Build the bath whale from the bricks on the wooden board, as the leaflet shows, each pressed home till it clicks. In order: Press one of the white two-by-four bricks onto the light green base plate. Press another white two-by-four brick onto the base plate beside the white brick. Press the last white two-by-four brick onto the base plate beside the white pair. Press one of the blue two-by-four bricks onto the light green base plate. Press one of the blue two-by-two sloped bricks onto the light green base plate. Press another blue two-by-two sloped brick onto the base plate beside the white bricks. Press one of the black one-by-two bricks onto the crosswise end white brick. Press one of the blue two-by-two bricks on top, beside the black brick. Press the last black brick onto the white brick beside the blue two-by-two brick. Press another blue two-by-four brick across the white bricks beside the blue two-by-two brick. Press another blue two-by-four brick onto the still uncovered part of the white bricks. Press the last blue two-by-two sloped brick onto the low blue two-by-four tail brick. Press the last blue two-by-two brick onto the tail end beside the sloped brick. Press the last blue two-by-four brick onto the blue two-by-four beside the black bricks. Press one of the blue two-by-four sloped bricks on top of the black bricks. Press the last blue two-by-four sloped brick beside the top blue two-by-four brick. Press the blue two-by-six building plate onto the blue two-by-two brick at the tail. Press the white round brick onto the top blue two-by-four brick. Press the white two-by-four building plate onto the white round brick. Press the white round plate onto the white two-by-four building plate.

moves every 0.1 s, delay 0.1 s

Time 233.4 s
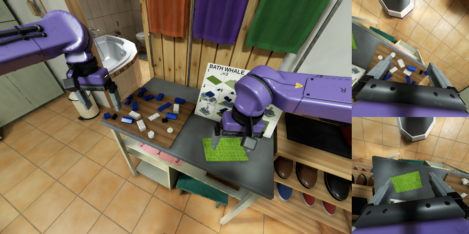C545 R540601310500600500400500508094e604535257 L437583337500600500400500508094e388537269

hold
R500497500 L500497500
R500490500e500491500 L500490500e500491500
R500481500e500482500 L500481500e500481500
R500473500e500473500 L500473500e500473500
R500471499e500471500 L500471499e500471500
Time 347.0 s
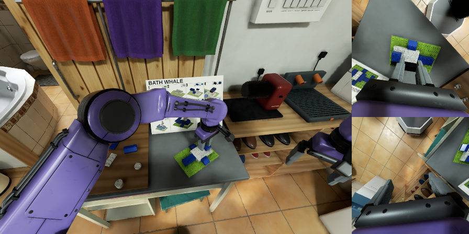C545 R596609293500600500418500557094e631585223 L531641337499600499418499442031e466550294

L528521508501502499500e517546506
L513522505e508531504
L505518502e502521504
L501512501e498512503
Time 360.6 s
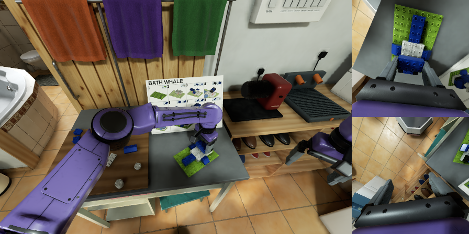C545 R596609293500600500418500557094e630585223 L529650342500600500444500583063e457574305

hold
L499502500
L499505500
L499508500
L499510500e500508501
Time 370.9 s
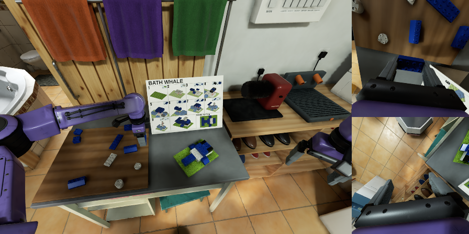C545 R596609293500600500418500557094e631585223 L461643349499600500482500598063e395571296

L571496488500481500500
L571496488500482500500e551489518
L571496487500484500500e554493516
L570495487500486499500e555495513
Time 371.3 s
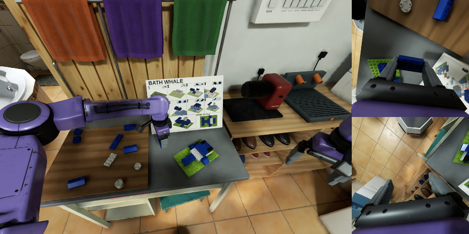C545 R596609293500600500418500557094e630585223 L484642345499600500461500592063e411566303

L570496488500488499500e557495509
L569498488500490499500e559498506
L567502489501492500500e558503503
L561508489501493500500e555509501
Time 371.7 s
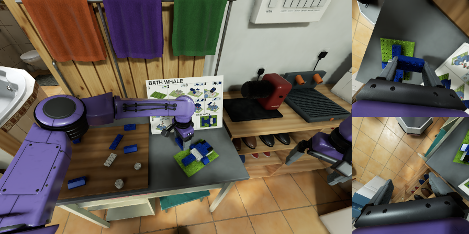C545 R596609293500600500418500557094e631585223 L507641341500600499449500586063e430565307

L546515492
L530521495
L514521498500499499500
L505517499
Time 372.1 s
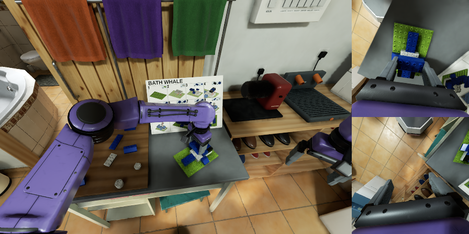C545 R596609293500600500418500557094e630585223 L521646338499600500444500583063e446568307

L501511500
L500507500
L500504500
hold
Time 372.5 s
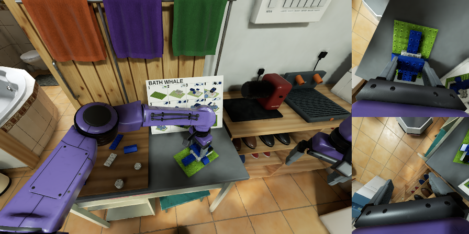C545 R596609293500600500418500557094e631585223 L522649338500600500444500583063e448571307

hold
hold
L499503500
L499506500
L499509500
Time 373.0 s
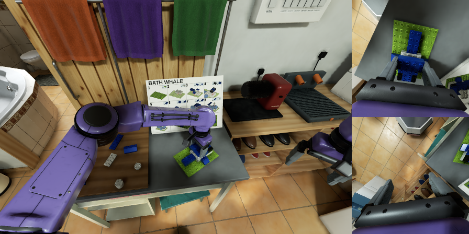C545 R596609293500600500418500557094e631585223 L522650338500600500444500583063e448571307

L499511500
L500511501
L501511501
L502509501
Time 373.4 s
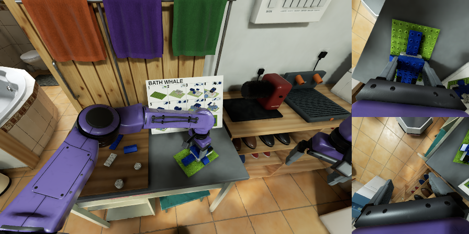C545 R596609293500600500418500557094e631585223 L522654338500600500444500583063e449573307

L501508500
L500509500
L500511500
L500514500e499510500
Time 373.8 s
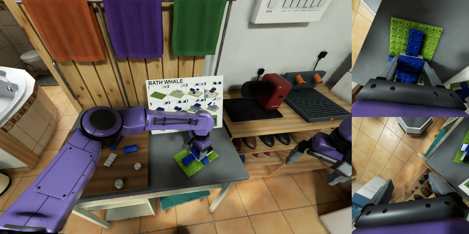C545 R596609293500600500418500557094e630585223 L522656338500600500444500583063e449574307

L500517500500501500500
L500511500
L500502500
L500500500
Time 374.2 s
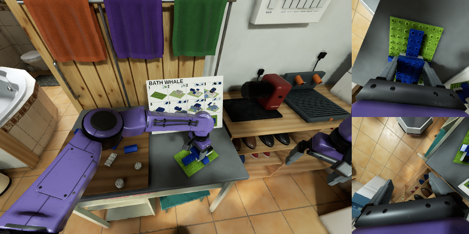C545 R596609293500600500418500557094e631585224 L523657339500600501444500583063e450575308

hold
hold
L499500499
hold
hold
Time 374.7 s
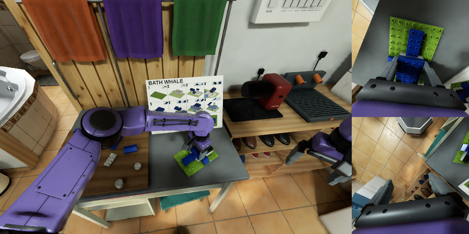C545 R596609293500600500418500557094e631585223 L523657338500600501445500583063e449575307

L500500499499500500510
hold
hold
hold
